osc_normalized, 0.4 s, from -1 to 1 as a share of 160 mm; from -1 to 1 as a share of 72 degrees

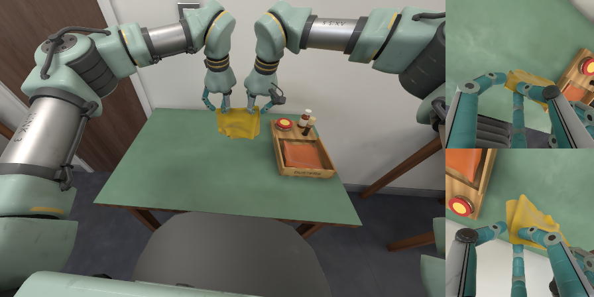R 582 -52 212, 21 5 -98, -2 100 5, 16, tips 0 -32 147, 7 1 143, -9 2 144. L 584 56 212, 19 -5 -98, 85 -50 19, 16, tips 0 3 143, 28 -16 147, -10 -9 145. Base. Head 5 47. Camera 106 10 521, 67 6 -74, 9 -100 0

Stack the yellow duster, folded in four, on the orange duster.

[-0.002, -0.010, 0.001, 0.000, 0.000, 0.000, 0.98, 0.000, 0.000, 0.000, 0.000, 0.000, 0.000, 0.000, 0.000, 0.000, -0.002, -0.010, 0.002, 0.002, 0.000, 0.000, 0.98, 0.000, 0.000, 0.000, 0.000, 0.000, 0.000, 0.000, 0.000, 0.000, 0.028, -0.750, -0.001, 0.000, 0.000]
